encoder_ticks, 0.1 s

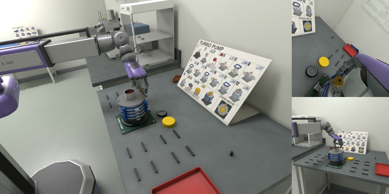R joints 26 92 185 -35 -78 70, 657 -398 155, -1 0 -100, -5 -100 0, 29, tips 15 26 122, 23 69 123, 6 69 123, -8 32 78, -18 32 70. Torso joints 689. Base. Camera 359 -954 516, 41 73 -54, 83 -55 -11
2340,3090,185,1654,1155,2849,29,15,26,122,23,69,123,6,69,123,-8,32,78,-18,32,70,689,0,0,2048

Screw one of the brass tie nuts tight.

2383,3091,141,1795,1352,2488,25,15,29,122,23,69,123,6,65,123,-8,32,78,-18,32,71,689,0,0,2048
